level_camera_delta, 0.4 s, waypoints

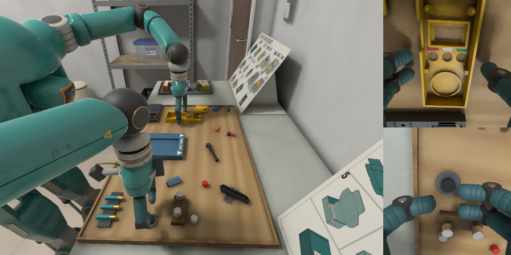R -100 378 273, 1 100 0, -13 0 99, 21, tips 0 -20 129, 12 18 130, -12 18 130. L -49 397 722, 0 100 0, -8 0 -100, 75, tips 0 47 145, 12 -45 147, -12 -45 147. Base. Camera 430, -1 54 84, 100 2 0

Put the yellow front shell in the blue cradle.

R500500500500500500503t500499501i500502501m500502501 L500500500500500500490t500495500i500505500m500505500
